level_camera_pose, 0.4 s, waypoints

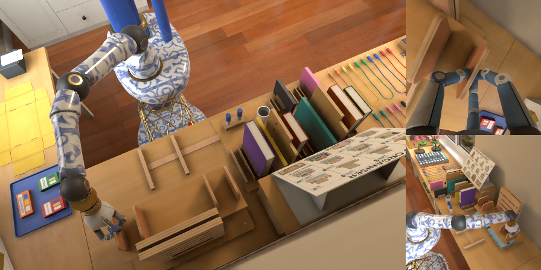R -381 936 93, 12 93 -35, -92 -3 -40, 4, tips 0 -15 145, 6 4 143, -6 4 143. Base. Camera 1129, -8 90 42, 100 9 0
R405734273512593465408497460004t500500500i500500500m500500500 B500500500

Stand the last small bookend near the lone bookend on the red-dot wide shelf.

R405735273512593465408496460006t500525484i495483492m505484493
